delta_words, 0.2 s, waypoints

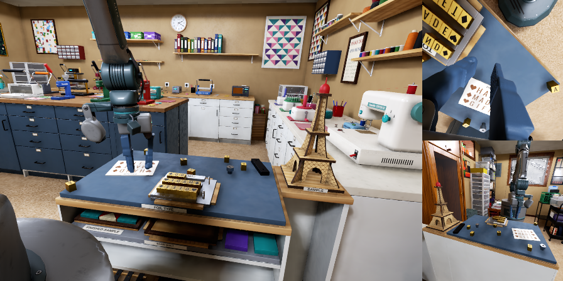R -211 259 564, 4 100 2, -97 4 -25, 29. Base. Camera 340, 1 30 96, 100 -3 0

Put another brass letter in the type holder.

R left 32 near 8 tipnear 1 ccw 25 B500500500
